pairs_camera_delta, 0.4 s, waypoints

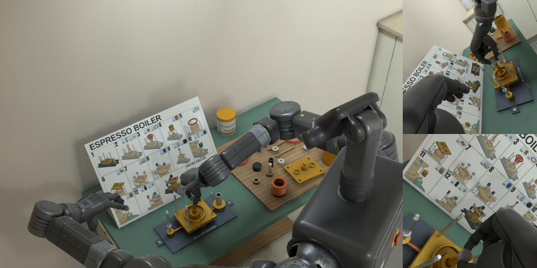R -27 200 1520, 6 75 66, -60 -50 62, 6, tips 16 32 124, 16 61 125, 7 45 63, -10 43 55, -22 42 51. L -257 246 1363, 24 57 79, -60 73 -34, 96, tips 15 12 123, 21 -106 124, 4 -106 125, -13 -107 122, -28 -104 102. Base. Camera 1281, -6 -75 -66

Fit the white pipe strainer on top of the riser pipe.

R: position x=+2 y=+0 z=+2 rotation rx=+0.4 ry=-0.1 rz=+0.1 grip=-6 thumb thumb_x=+1 thumb_y=+6 thumb_z=-2 index index_x=+1 index_y=-7 index_z=-2 middle middle_x=+0 middle_y=+0 middle_z=+0 ring ring_x=+0 ring_y=+0 ring_z=+0 little little_x=+0 little_y=+0 little_z=+0 | L: position x=+0 y=+0 z=+0 | base forward=+0 left=+0 turn_left=+0.0
